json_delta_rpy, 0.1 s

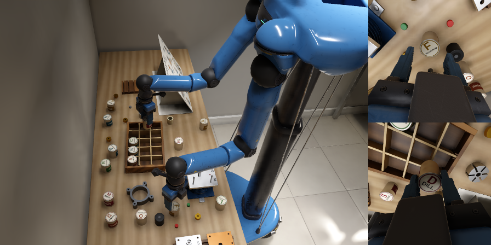R 533 -6 964, -1 0 -100, 70 -71 0, 42. L 343 407 933, 0 0 -100, 58 81 0, 59. Base. Camera 292 1040 2017, 4 -71 -71, -99 -10 5

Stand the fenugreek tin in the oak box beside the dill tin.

{"right": {"position": {"x": 14.8, "y": 12.6, "z": -0.2}, "rotation": {"roll": -0.2, "pitch": -0.1, "yaw": 3.4}, "grip": 0.35}}
